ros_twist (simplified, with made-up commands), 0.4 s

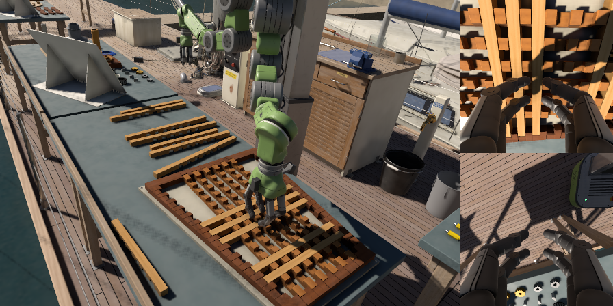R 215 -606 86, 0 0 -100, 0 100 0, 23, tips 18 -19 146, 18 19 146, -18 19 146, -18 -19 146. L 220 626 47, -1 -1 -100, -33 94 0, 19, tips 18 17 146, 18 -18 146, -18 -17 146, -18 17 146. Base. Camera 523 1213 633, -27 -81 -52, -96 28 7

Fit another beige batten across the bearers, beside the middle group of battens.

right_twist: {linear: {x: 0.000, y: -0.001, z: -0.001}, angular: {x: 0.00, y: 0.00, z: 0.00}}
right_gripper: {position: 0.023}
right_thumb: {thumb_x: 0.000, thumb_y: 0.000, thumb_z: 0.000}
right_index: {index_x: 0.000, index_y: 0.000, index_z: 0.000}
right_middle: {middle_x: 0.000, middle_y: 0.000, middle_z: 0.000}
right_ring: {ring_x: 0.000, ring_y: 0.000, ring_z: 0.000}
left_twist: {linear: {x: 0.144, y: -0.157, z: 0.033}, angular: {x: 0.00, y: 0.00, z: 0.00}}
left_gripper: {position: 0.021}
left_thumb: {thumb_x: 0.000, thumb_y: 0.005, thumb_z: 0.004}
left_index: {index_x: 0.000, index_y: -0.002, index_z: 0.002}
left_middle: {middle_x: 0.000, middle_y: -0.003, middle_z: 0.003}
left_ring: {ring_x: 0.000, ring_y: 0.004, ring_z: 0.003}
cmd_vel: {linear: {x: 0.000, y: 0.000}, angular: {z: 0.000}}
